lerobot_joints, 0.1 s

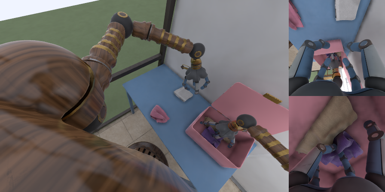R joints 66 66 -113 106 -117 77 61, 555 -317 833, -7 2 -100, -97 23 7, 6, tips 0 -13 180, 115 0 177, 0 12 179, -122 0 175. L joints 33 92 -105 100 100 -55 -92, 679 -7 1069, 0 -37 -93, 90 40 -16, 68, tips 0 44 179, 44 0 179, 0 -44 179, -44 0 179. Torso joints 460. Base. Head 35 58. Camera 94 38 1685, 43 31 -85, 57 -82 0
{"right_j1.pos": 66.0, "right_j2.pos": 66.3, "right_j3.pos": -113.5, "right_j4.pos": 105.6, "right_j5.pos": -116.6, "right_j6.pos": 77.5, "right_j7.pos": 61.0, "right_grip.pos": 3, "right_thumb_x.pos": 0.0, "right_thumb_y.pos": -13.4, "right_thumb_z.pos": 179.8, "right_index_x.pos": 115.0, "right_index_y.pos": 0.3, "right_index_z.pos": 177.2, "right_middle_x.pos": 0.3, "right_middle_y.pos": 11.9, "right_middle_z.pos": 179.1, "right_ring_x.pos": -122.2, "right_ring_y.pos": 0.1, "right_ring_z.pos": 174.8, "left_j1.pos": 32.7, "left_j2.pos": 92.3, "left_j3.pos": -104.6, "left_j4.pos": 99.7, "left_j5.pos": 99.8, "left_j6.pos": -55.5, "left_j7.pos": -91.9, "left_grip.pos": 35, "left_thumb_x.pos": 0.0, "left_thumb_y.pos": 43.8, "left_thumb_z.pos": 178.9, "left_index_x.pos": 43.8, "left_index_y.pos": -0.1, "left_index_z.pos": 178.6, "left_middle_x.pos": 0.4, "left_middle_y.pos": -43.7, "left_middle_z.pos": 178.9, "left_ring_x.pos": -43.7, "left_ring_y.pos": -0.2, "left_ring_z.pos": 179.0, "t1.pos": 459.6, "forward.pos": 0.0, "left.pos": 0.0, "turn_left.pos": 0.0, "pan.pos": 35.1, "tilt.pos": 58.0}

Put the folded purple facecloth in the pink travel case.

{"right_j1.pos": 66.3, "right_j2.pos": 66.3, "right_j3.pos": -113.6, "right_j4.pos": 106.1, "right_j5.pos": -117.3, "right_j6.pos": 77.2, "right_j7.pos": 61.3, "right_grip.pos": 0, "right_thumb_x.pos": 0.0, "right_thumb_y.pos": 4.2, "right_thumb_z.pos": 169.6, "right_index_x.pos": 115.1, "right_index_y.pos": 0.3, "right_index_z.pos": 177.1, "right_middle_x.pos": 0.3, "right_middle_y.pos": -11.3, "right_middle_z.pos": 164.5, "right_ring_x.pos": -121.8, "right_ring_y.pos": 0.1, "right_ring_z.pos": 175.0, "left_j1.pos": 32.7, "left_j2.pos": 92.3, "left_j3.pos": -104.6, "left_j4.pos": 99.7, "left_j5.pos": 99.8, "left_j6.pos": -55.5, "left_j7.pos": -91.9, "left_grip.pos": 35, "left_thumb_x.pos": 0.0, "left_thumb_y.pos": 43.5, "left_thumb_z.pos": 178.4, "left_index_x.pos": 43.8, "left_index_y.pos": -0.1, "left_index_z.pos": 178.6, "left_middle_x.pos": 0.4, "left_middle_y.pos": -43.7, "left_middle_z.pos": 178.8, "left_ring_x.pos": -43.8, "left_ring_y.pos": -0.2, "left_ring_z.pos": 178.9, "t1.pos": 459.5, "forward.pos": 0.0, "left.pos": 0.0, "turn_left.pos": 0.0, "pan.pos": 35.0, "tilt.pos": 58.0}
